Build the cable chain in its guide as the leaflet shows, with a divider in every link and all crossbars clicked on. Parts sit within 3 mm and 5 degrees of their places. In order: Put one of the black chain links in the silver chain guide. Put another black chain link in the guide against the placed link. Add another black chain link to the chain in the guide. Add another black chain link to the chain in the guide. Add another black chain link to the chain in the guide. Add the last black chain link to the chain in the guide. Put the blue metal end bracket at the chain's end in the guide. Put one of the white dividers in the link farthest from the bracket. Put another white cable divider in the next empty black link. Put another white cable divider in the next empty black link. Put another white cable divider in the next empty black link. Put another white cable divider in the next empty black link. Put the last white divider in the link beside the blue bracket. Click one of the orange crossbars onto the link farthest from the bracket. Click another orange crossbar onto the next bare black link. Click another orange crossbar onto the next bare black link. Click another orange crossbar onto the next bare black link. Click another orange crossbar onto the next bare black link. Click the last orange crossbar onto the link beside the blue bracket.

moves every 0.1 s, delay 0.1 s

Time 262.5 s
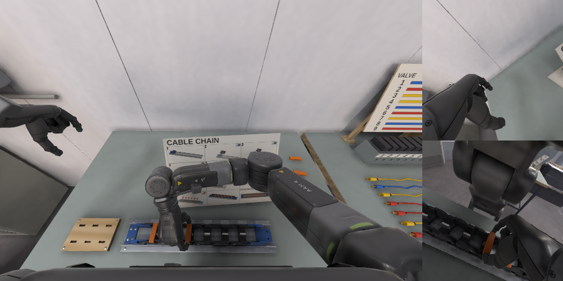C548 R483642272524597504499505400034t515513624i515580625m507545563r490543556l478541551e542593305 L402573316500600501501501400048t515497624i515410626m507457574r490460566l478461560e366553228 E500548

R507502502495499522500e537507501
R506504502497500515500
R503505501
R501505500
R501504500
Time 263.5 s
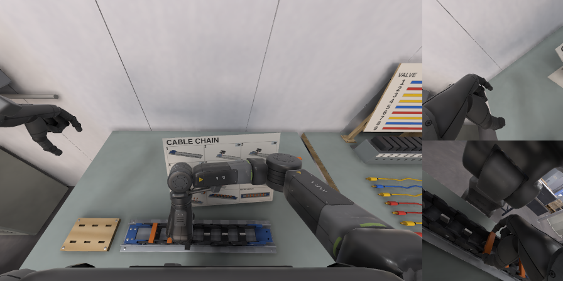C548 R483641273499600499500499400034t516513624i515580625m507545563r490543556l478541551e556596306 L402573316500600500501500400048t515497624i515410626m507457574r490460566l478461560e366553228 E500548

R501497500
hold
hold
hold
R501502500
R501506500
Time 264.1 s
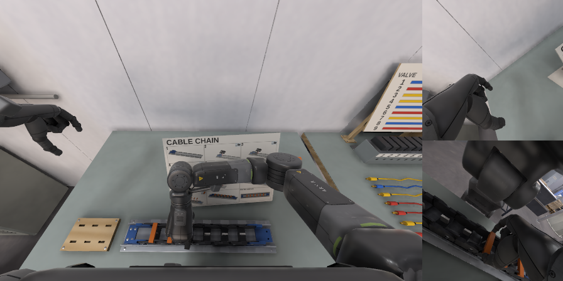C548 R484641273500600499500499400034t516514624i515580625m507545563r490543556l478541551e556595306 L402573316500600501501501400048t515497624i515410626m507457574r490460566l478461560e366553228 E500548

R501507500t501530493
R501505500
R501503500
hold
hold
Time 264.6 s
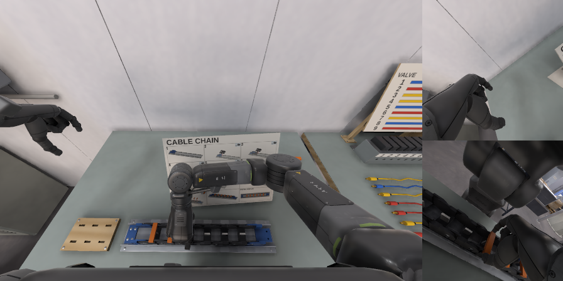C548 R483643273500600499500499400034t516513624i515580625m507545563r490543556l478541551e556596305 L402573316500600501501501400048t515497624i515410626m507457574r490460566l478461560e366553228 E500548

R501501500t500515498i501485498
R501500500t501500500i500499500
Rt500499500i500501500
R501499500t500499500i500502500
R501498500t500499500i500502500
R501495500t500498500i500502500
R501491500t500491500i500507500m500499504r500498504l500500502
R503486501t499487500i500512500m500499506r500499503l500499503
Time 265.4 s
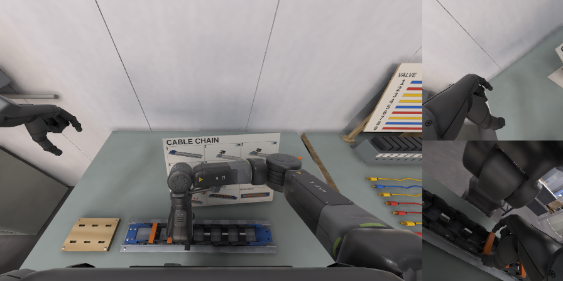C548 R483642273500600499500499400039t516510624i515584625m507545563r490543556l478541551e556596305 L402573316500600501501501400048t515497624i515410626m507457574r490460566l478461560e366553228 E500548

R513480505t499487500i500513500m500500506r500498507l501498506
R526475510i500508500m500500506r500499504
R541475517t500497500m500499505r500500504l500500503
R553479521m500499504r500500502l500500502
R560483524500504500500r500500502l500500502
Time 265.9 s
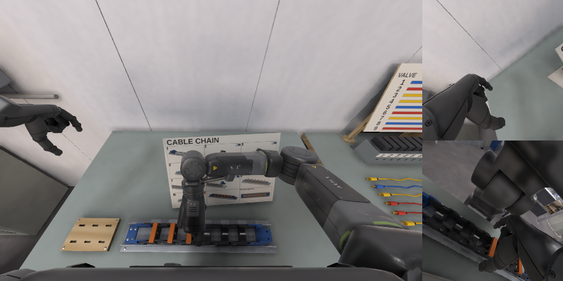C548 R499630279499600499500499400060t515496624i515598625m507543573r490541563l478540558e572589308 L402573316500600501501501400048t515497624i515410626m507457574r490460566l478461560e366553228 E500548

R561487524500509499500
R560489523500512499500r500500502
R559490523500514499500r500499501
R558489523500516500500r500499501
R558490524500518499500
